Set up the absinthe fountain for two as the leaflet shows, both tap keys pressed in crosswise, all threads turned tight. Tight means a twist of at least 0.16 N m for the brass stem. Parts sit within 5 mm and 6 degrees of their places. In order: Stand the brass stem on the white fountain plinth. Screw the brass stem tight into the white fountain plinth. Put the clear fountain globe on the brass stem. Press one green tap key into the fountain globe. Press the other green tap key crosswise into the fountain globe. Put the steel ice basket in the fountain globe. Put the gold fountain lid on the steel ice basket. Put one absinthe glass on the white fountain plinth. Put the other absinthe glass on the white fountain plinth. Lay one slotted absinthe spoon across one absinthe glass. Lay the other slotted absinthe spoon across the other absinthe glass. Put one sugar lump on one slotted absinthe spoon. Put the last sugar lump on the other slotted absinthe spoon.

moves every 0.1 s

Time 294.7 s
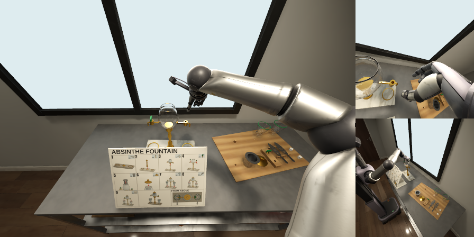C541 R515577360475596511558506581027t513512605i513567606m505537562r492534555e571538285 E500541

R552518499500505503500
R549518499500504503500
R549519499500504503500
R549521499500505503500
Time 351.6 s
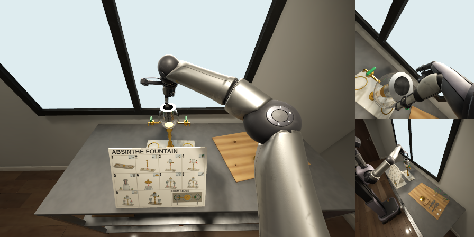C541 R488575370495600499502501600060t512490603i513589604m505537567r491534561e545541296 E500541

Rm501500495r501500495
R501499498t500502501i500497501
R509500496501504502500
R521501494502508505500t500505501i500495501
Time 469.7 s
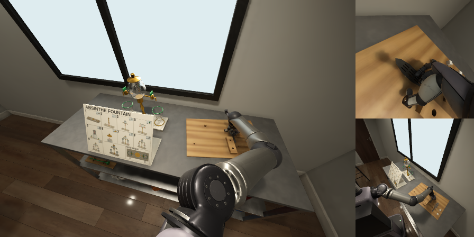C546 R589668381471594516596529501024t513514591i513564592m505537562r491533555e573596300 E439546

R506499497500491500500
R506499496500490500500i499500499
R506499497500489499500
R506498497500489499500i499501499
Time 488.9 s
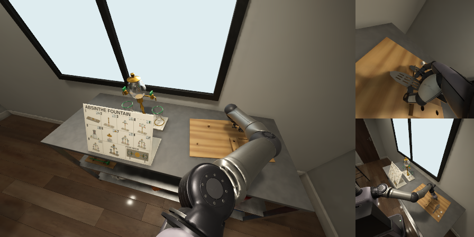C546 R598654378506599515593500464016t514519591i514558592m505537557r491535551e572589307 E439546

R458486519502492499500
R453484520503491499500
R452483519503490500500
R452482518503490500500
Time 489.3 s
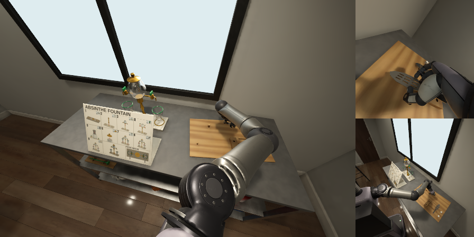C546 R586650383505598518596500472016t514519591i514558592m505537557r491535551e570587309 E439546

R452482516502490500500
R452481515502490500500
R452481514502489500500
R451480513502489500500
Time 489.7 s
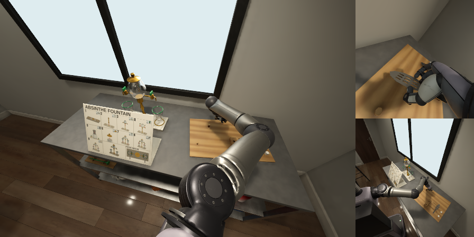C546 R571645389503598521599501483016t514519591i514558592m505537557r491535551e568585312 E439546

R450480512503489500500
R449479512503488501500
R448479511503488501500
R445479510502487501500
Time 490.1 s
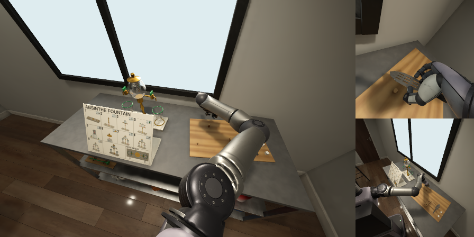C546 R553638393499597524600502498016t514519591i514558592m505537557r491535551e565584316 E439546

R442479509502487500500
R441479509502487500500
R441479508503487501500
R443480506503487501500
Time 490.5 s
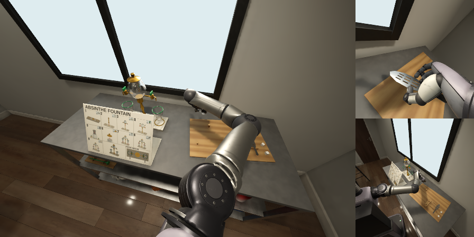C546 R537632396496597526599502510016t514519591i514558592m505537557r491535551e560583321 E439546

R444482505503487501500
R445484504502487501500
R446485503502488501500
R446487502502488502500
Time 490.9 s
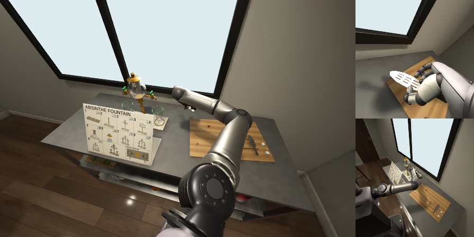C546 R519627397491596527597502524016t514519591i514558592m505537557r491535551e554581326 E439546

R445488501503488502500
R442490500503487502500
R440492499503487502500
R441495498502488501500
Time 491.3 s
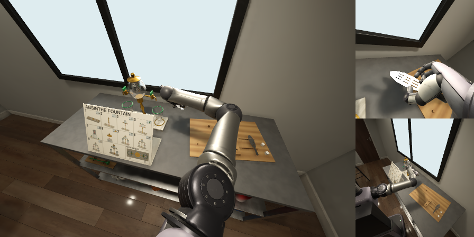C546 R501624398485595529593503537016t514519591i514558592m505537557r491535551e546578331 E439546

R445498497502489502500
R449500497502490502500
R454503496502491502500
R457505495502492501500
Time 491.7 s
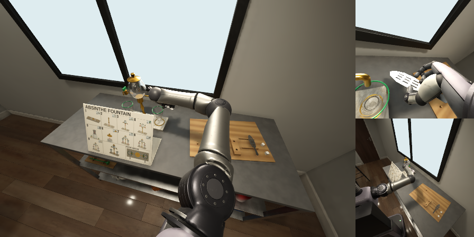C546 R483624397480594529587504549016t514519591i514558592m505537557r491535551e537576335 E439546

R459507494502493501500
R463508494502494501500
R469508495501495502500
R479506496501496501500
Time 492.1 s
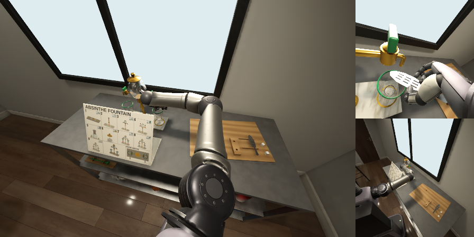C546 R471627396477593529584504554016t514519591i514558592m505537557r491535551e530574337 E439546

hold
Rt499503499i501496499
hold
hold
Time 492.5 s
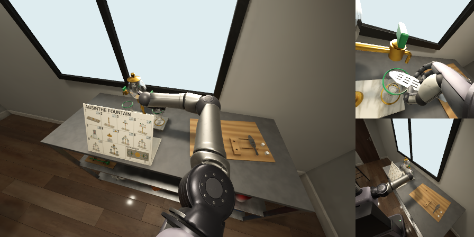C546 R469627395476593529583504556016t513519591i514558592m505537557r491535551e528574338 E439546

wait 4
R501498499
hold
hold
hold
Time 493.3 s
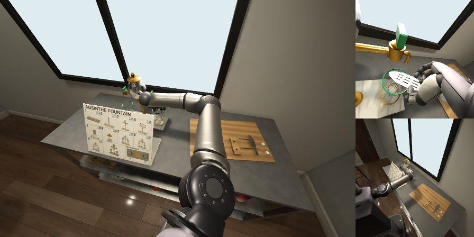C546 R470627395476593529583504556016t513519591i515558592m505537557r491535551e528574338 E439546

R498501504500502500500
R495503509500504500500
R493505512500505500500
R493507512500505500500
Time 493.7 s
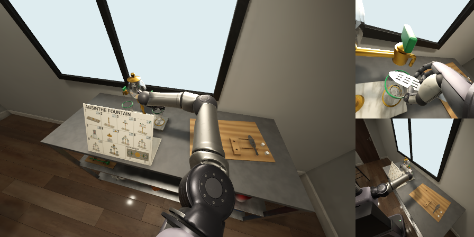C546 R468628398477593529585504553016t513519591i515558592m505537557r491535551e525574338 E439546

R495509508
R498510504
R499510500
R500511499
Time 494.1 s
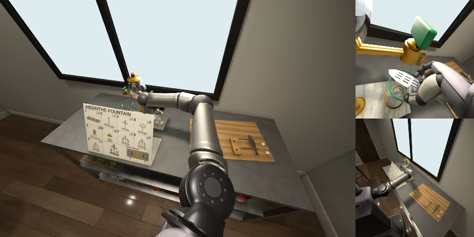C546 R467631400478593530586504551016t513519591i515558592m505537557r491535551e521574339 E439546

R501511498
R501510498t501503499
R501507498
Rt501502500
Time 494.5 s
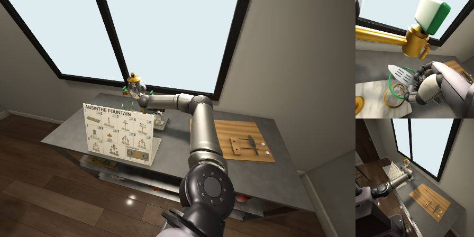C546 R468635400478593530586504551011t513522590i515555591m505537557r491535551e521575339 E439546

Rt501502500
hold
Ri500499500
Rt500501500
R500499499
Rt500501500
Rt500501500
hold
Rt500501500
hold
Rt499497501i499504501m500500502r500499501
Rt499491501i498509501m500500504r500499503
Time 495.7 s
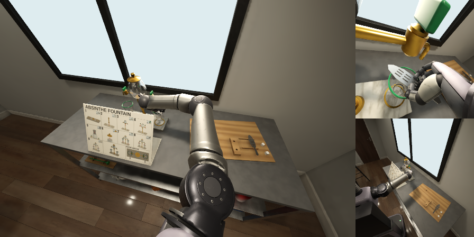C546 R468635400478593530586504551007t515525590i515553590m505537557r491535551e521575339 E439546

Rt499489501i498512501m500500505r500499504
Rt499489501i499511501
Rt499493500i499509501r500500502
Rt499497500
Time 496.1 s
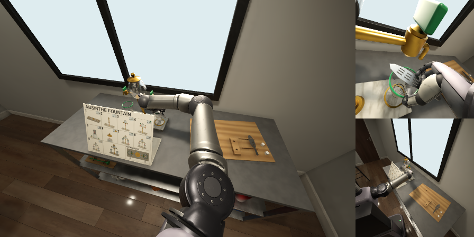C546 R468634400478593530586504551025t513513591i514565591m505537562r491534555e521575339 E439546

Rt500500499i499505501
hold
hold
R500499498i499502501
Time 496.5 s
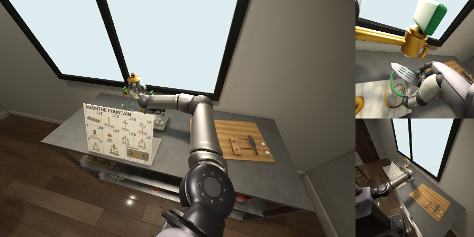C546 R468634400478593530586504551026t513513590i513568591m505537562r491534555e521575339 E439546

R503494495i499501501
R506489490
R510485484i500499501
R511485481i500497500
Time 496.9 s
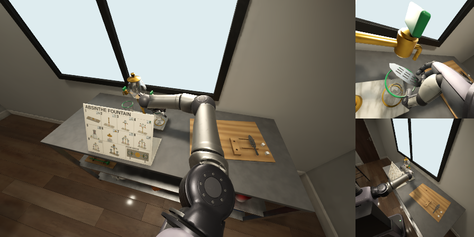C546 R469633398478593530586504551027t513513590i513569592m505537562r491534555e524575338 E439546

R509490485
hold
hold
hold
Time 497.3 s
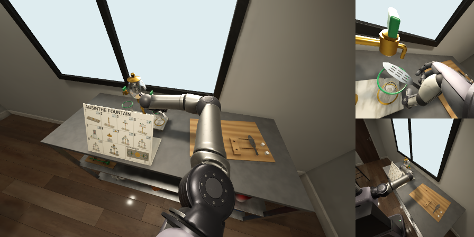C546 R471630394478593530586504551026t513513590i513566592m505537562r491534555e528575338 E439546

hold
hold
Rt500498505i500503506m499500506
Rt501492511i502512512m499503522
Rt502483513i503519512m499524538
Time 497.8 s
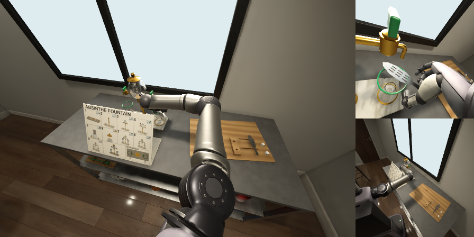C546 R472630394478593530586504551034t514509598i513574601m505537576r491534555e528575338 E439546

Rt501480509i506516507m500544536
Ri505510501m499545522
Rt498493500i504504500m502533506
Rt498496499m501517500
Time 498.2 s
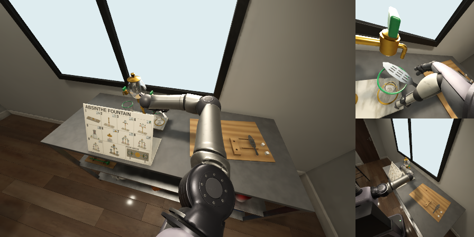C546 R472630394478593530586504551080t514491604i519589604m504585606r491534555e528575338 E439546

hold
Rt499501501i500498501m501500500
R504494497500500502500
R510488496499500505500t500501501i500499501m500499500
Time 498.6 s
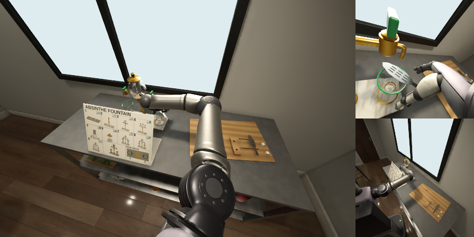C546 R472630394478593530586504551080t513491604i519587605m505588606r491534555e529575338 E439546

R516481494498500509500t500502501
R521478493496501511500t500505501i500498501m500499500r500500499
R526475491495501515500i500497500m500496500r501500500
R531473490493501519500m500494500
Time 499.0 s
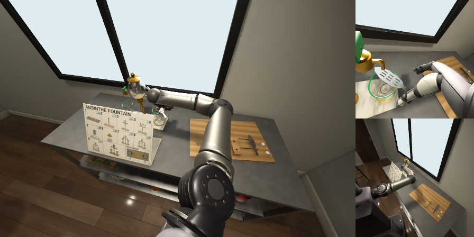C546 R478622392465590526585518549076t513495605i519583606m505585606r492534555e539576335 E439546

R536474489491502523500i501498499r500500501
R539477489489502527500t500502500i501497500m500496500
R538484489488502530500t500507500i500496500m500495500
R536491490487502531500t500508500i500495500m500494500
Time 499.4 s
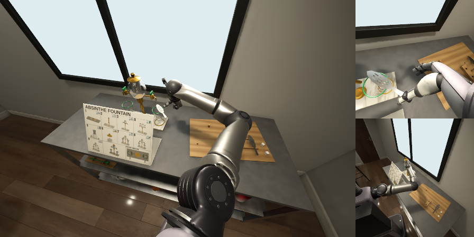C546 R488616389444581518578544544069t513498605i520580606m505580605r492534556e554582326 E439546

R532500491487502532500t500494499
R528508493486501533500i500495500m500495500
R522516495485500533500i500496500m500495500
R517522497484499534500i500494500m500495500
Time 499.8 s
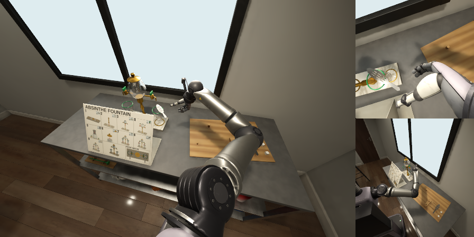C546 R497617386419558508557575534068t513493604i520574605m505574605r492534556e564591316 E439546

R509529500482497534500m500495500
R502534503481496535500i500494500m500495500
R493537506480493532500i500495500m500495500
R485538509480490529500i500495500m500495500
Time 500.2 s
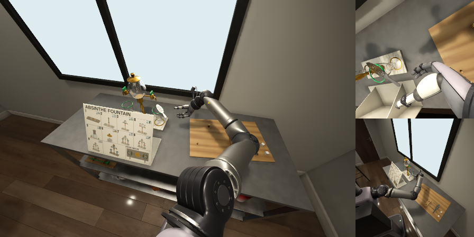C546 R498627387402520493519597515062t513492604i520567605m505567606r492534556e563599314 E439546

R482532509483489522500i500495500m500495500
R483524509487490516500i500495500m500495500
R488514506492493509500t500503501i500499500m500499500
Rt500507501i500498499m500498499r500500498
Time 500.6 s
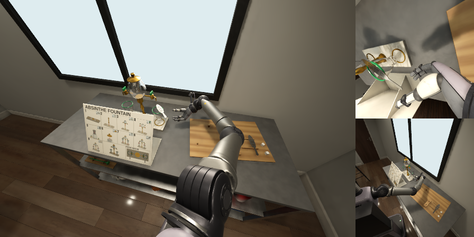C546 R493635389402501481501600501057t513493604i520563605m505563606r492534556e553601322 E439546

Rt500506500i500498500m500498500r500500499
Rt500511500r501500500
R499499499500499500500t500509499r500500501
Rt500510500i500499500
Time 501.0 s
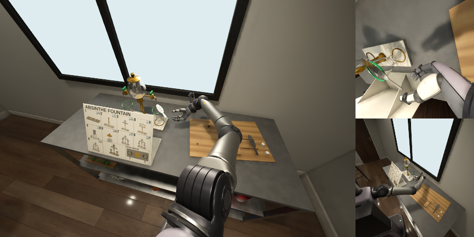C546 R492635389402500480500600500043t513505605i520561605m505561605r492534555e552600323 E439546

Rt500511500
R499499499500500500500
Rt500504499i500497499m500497499r500500499
Rt500504500i500499500m500499500r500500501
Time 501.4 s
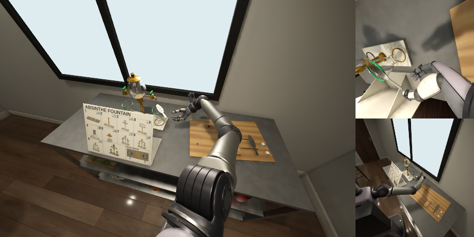C546 R492635389402500480500600500033t513514604i520559605m505559605r492534555e551600323 E439546

R500500499i500499500m500499500r500500499
Rt499501500i500501500m500501500r500500501
Rt500502500i500499500m500499500
R495498498i500500501
R489497496500501500500t500504500i500499500
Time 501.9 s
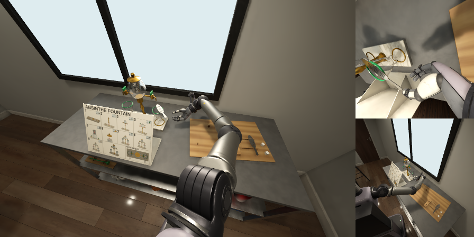C546 R492635389402500480500600500030t513516605i520559605m505559605r492534556e551600323 E439546

R483497495t500512498i499495499m500495499r500500498
R480498494t500504500i500499500m500499500r500500499
R479498494500501500500t500507499i500496500m500496499r500500499
R479499495t500497501i501502501m500502501r500500501
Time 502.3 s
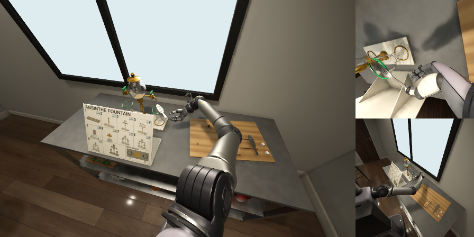C546 R488634388402500480500600500020t513523604i519557605m505556605r492534555e552601323 E439546

R480499495i500501500m500502500
R481499495i500502500
R485499496
R490499497
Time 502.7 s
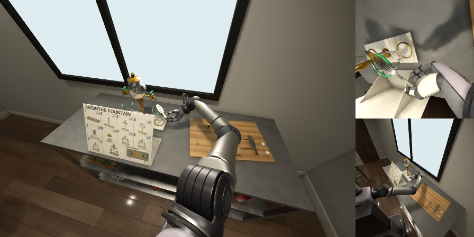C546 R481634387402500481500600500024t513521605i520557605m505558605r492534556e551601323 E439546

hold
Rt500503500i500498500m500499500
Rt500506500i500495500m500496500
R500499499t500506500i500495500
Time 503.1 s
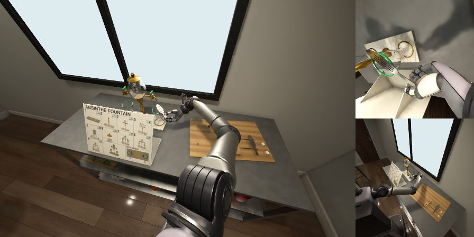C546 R480634386402500481500600500020t513523605i520556605m505557605r492534556e551601323 E439546

Rt500506500i500494500m500496501
Rt500505500i500494500m500496500
Rt500505500i500494500m500495500
Rt500505500i500494500m500494500
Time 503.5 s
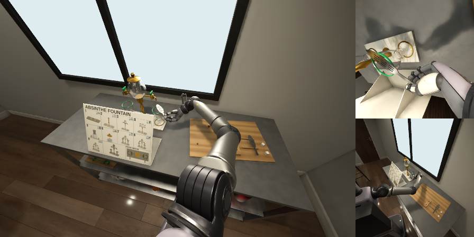C546 R480634386402500481500600500008t513530605i520549606m505552605r492534556e551601323 E439546

Rt500505500i500494500m500495500
Rt500505500i500494500m500495500
Rt500505500m500495500
Rt500501499i500498499m500495500
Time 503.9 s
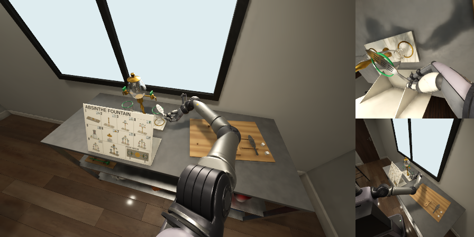C546 R480634386402500481500600500000t513533605i521545606m505546605r492534556e551601323 E439546

Rt500509497i499495498m500498498r500500499
Rt501518493i498492497m500496497r500500497
Rt503526488i497490496m499494495
hold
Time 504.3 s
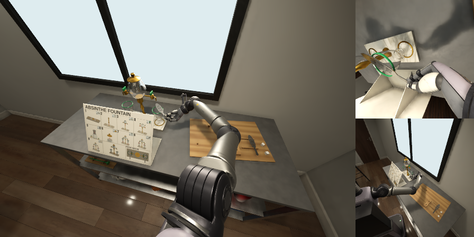C546 R480634386402500481500600500000t512534605i521542605m505544605r492534553e551601323 E439546

Ri496490496m499492496r500500498
Rr500500498
Rt504524489r500500498
Ri498488495r500500498
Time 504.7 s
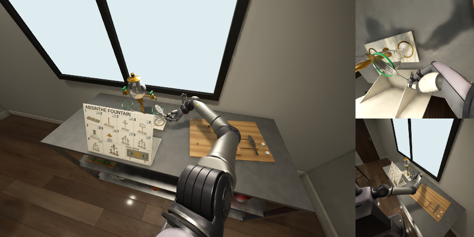C546 R480634386402500481500600500000t512535605i518543606m504544604r492534551e551601323 E439546

hold
Rr500500498
hold
hold
Ri498486494r500501498
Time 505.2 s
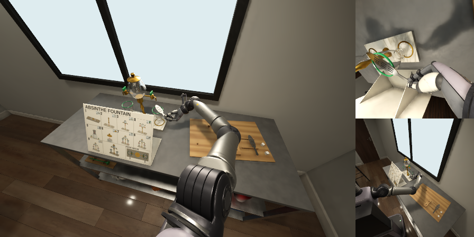C546 R480634386402500481500600500000t512535605i519544606m504544605r492534549e551601323 E439546

hold
hold
R499493499
R497488498500502500500m501492496r500501500
